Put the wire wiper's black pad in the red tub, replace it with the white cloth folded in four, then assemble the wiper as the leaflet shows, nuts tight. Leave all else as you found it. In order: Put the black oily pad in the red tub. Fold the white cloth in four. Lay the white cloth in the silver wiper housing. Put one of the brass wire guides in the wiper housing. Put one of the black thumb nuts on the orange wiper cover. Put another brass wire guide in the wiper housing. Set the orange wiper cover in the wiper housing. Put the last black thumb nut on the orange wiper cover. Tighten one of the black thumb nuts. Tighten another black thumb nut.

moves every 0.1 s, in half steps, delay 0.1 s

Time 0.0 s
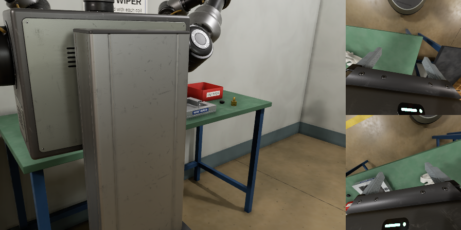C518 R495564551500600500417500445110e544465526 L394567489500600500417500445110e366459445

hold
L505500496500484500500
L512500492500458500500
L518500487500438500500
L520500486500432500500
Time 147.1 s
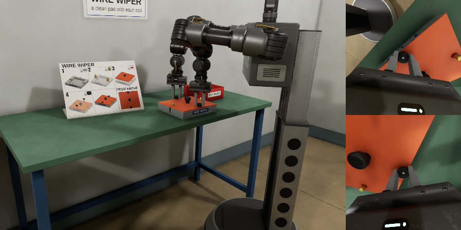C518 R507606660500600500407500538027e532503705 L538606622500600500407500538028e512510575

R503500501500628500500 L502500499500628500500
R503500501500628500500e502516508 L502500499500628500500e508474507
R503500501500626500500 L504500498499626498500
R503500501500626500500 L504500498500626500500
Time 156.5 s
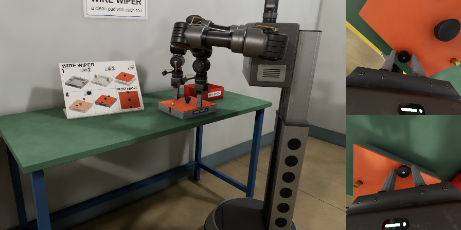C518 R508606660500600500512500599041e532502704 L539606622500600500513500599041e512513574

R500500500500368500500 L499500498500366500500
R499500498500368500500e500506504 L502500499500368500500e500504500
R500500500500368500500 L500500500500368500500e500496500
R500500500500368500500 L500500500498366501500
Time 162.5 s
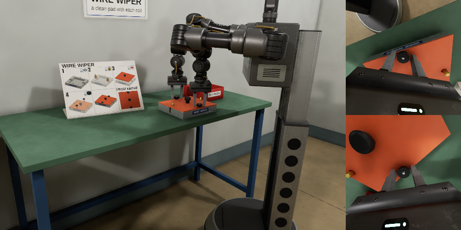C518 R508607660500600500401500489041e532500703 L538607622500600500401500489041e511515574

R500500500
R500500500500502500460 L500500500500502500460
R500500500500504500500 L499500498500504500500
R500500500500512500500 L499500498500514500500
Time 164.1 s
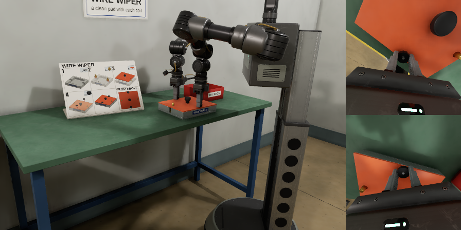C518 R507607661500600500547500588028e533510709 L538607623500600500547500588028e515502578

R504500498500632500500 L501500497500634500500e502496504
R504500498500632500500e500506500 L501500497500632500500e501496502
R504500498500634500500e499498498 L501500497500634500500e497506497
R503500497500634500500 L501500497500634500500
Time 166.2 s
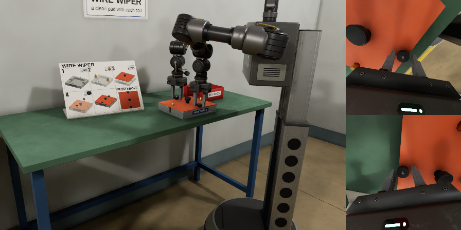C518 R508607660500600500590500457041e533511709 L538607622500600500590500457041e514505577

R498498501500374500500 L502500499500374500500
R498498501500372500500e498476490 L500500500500374500500
R500500500500374500500 L500500500498374501500
R500500500500374500500 L500500500498374501500e496518495
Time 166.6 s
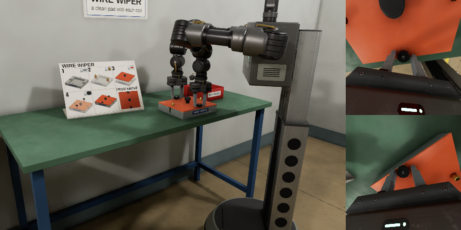C518 R508607661500600500593500538041e533508708 L538607622501600500593499538041e512511574

R500500500500374500500 L502500499500372500500
R500498500500374500500e497476488 L502500499501374502500e502496499
R500498500500372500500 L500500500498372501500
R499500498500372500500 L500500500498374501500e502502504
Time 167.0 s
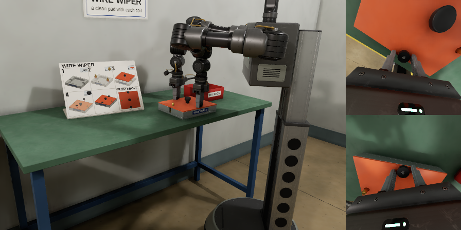C518 R508607661500600500535500594041e532504706 L539607622500600500534500594041e511514574

R499500498500374500500 L500500500500374500500e500498500
R500500500500374500500e499496498 L500500500500374500500e502492499
R500498500500374500500 L500500500500374500500
R500500500500374500500e502502504 L502500499500374500500e498498501
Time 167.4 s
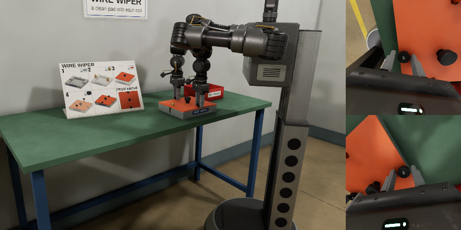C518 R508607660500600500453500588041e532501703 L538607622500600500454500589041e512513574

R500500500500398500500e502506504 L500500500500398500500e500490504
R500500500500444500500 L500498500500444500500
L500500500500480500500
hold
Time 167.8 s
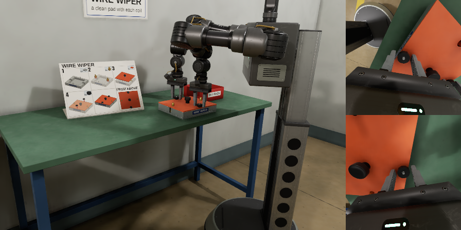C518 R508607661500600500413500550041e532502704 L539607622500600500414500550041e512512574

hold
R501500497500504500460 L500500500500504500460
R502500499500512500500 L500500500500514500500
R500500500500546500500 L500500500500546500500
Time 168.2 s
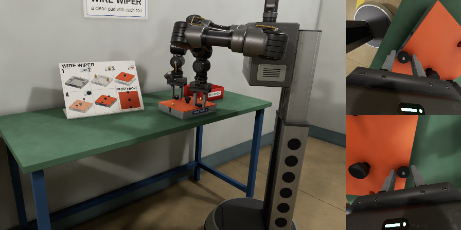C518 R508607660500600500414500551041e532502704 L539607622500600500414500551036e512512574

R501500502500582500500 L502498499500582500500
R503500501500606500500 L502498499500608500500
R503500501500614500500 L502498499500614500500e506474508
R503500501500614500500 L504498498500614500500
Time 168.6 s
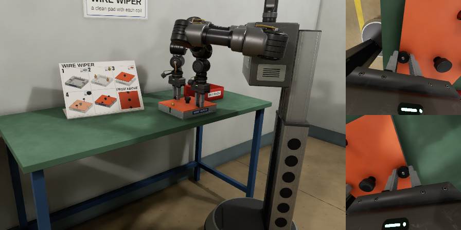C518 R507607661500600500451500587029e532505705 L538607622500600500452500588029e512510575

R503500501500614500500 L504498498500612500500
R502500499500614500500e503516512 L504498498500614500500
R504500498500612500500 L504498498500614500500
R504500498500612500500 L503498497500614500500e512470512
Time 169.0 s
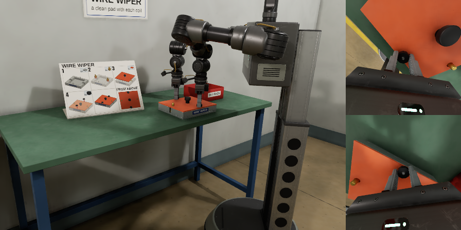C518 R507607661500600500524500597029e533508707 L538607623500600500523500597029e513506577

R504500498500612500500 L503498497500612500500
R504500498500600500500 L503498497500600500500
R504500498500588500500e502512504 L503498497500588500500
R504500498501578502500 L503498497500578500500e500504500
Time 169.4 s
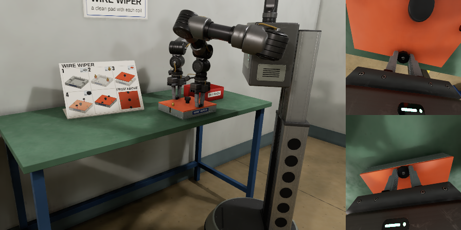C518 R507607661500600500580500560029e533512709 L538607623500600500580500560029e515501579

R504500498501578502500 L503498497500576500500
R503500497500578500500 L502498495500576500500
R503500497498578501500e502504504 L502498495500578500500
R502500499500578500500e499490498 L500498496500578500500e499500498
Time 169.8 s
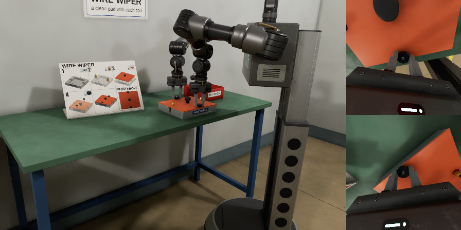C518 R508607661500600500599500514029e533514709 L538607623500600500599500514029e516501579

R502500499500576500500 L500498496500578500500e496512495
R502500499499576498500 L499498498500578500500
R504498498500572500500 L500498500500572500500
R502498499500552500500e499500498 L503500501500550500500
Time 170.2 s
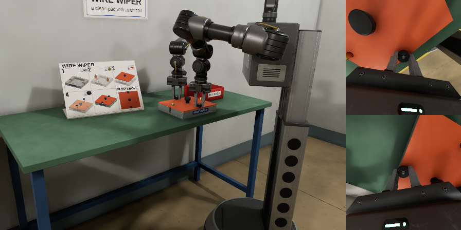C518 R508607661500600500594500466027e533513710 L538607622500600500593500464027e515501578

L503500501
hold
hold
R504498498500530500500 L503500501500528500500
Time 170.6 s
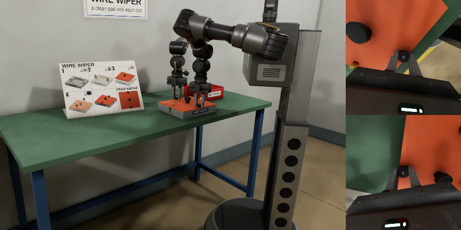C518 R507607661500600500588500452027e533513709 L538607622500600500587500451027e516500579

R504498498500550500500e500500500 L503500501500550500500e497510497
R504498498500548500500 L503500501500546500500
Le491516491
hold
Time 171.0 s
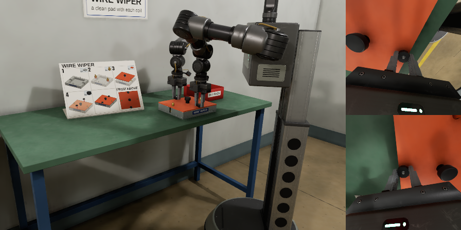C518 R507607661500600500575501433028e533513709 L538607622500600500575500434027e515501579

hold
hold
R504500498499502498528 L503500501500504500529
hold
hold
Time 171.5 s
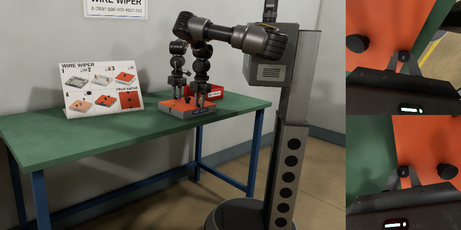C518 R507607661500600500574501432028e533513709 L538607622500600500574500433027e515502578

R500498500
L499498498500502500500
hold
hold
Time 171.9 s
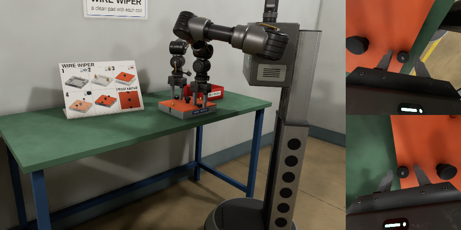C518 R508607660500600500573500432056e533513709 L539607623500600500573500432056e515502578

L500500500
hold
hold
R500462500e503456497 L500464500
R500426500e507420497 L499426498
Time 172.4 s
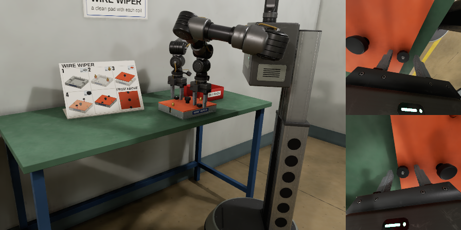C518 R508607660500600500573500432056e533513709 L539607622500600500573500432056e515502578

R502396504 L499398494
R507400510e523416511 L502400486
R506406528e533416520 L497408470
R506414546e543422531 L493414457
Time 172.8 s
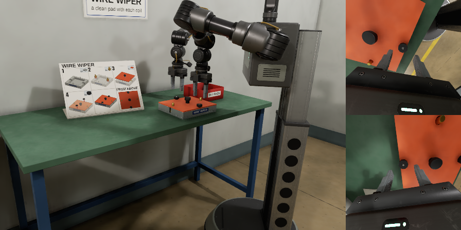C518 R508591661500600500573500432056e536499710 L538591621500600500573500432056e516490574

R506422561e551440543 L490422441
R510432564500500500500e551454544 L490432436
R508456545e535474532 L493456452
R506480522
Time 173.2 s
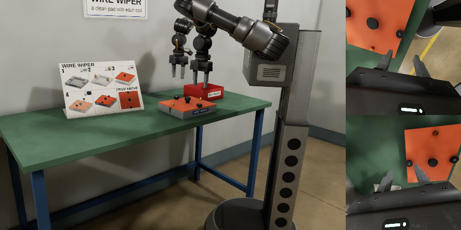C518 R509576671500600500573500432056e545486717 L537576611500600500573500432056e516477561

L500498496
hold
R497502499
hold
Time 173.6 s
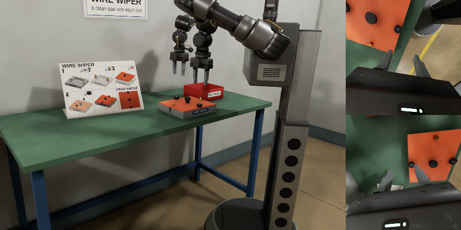C518 R510573674500600500573500432056e547485719 L537573609500600500573500432056e516475558

L502500499
hold
hold
hold
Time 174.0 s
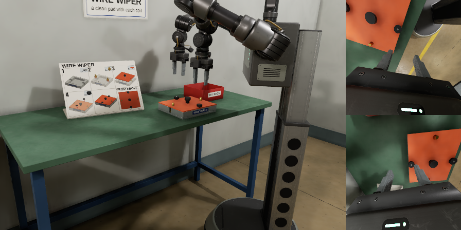C518 R510573674500600500573500432056e547485719 L537573609500600500573500432056e516475558

hold
hold
hold
hold
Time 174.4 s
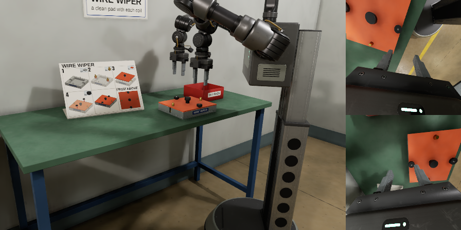C518 R510574674500600500573500432056e547485719 L537574609500600500573500432056e516475558

hold
hold
hold
hold
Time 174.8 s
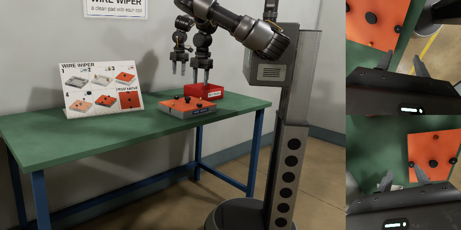C518 R510574674500600500573500432056e547485719 L537574609500600500573500432056e516475558

done
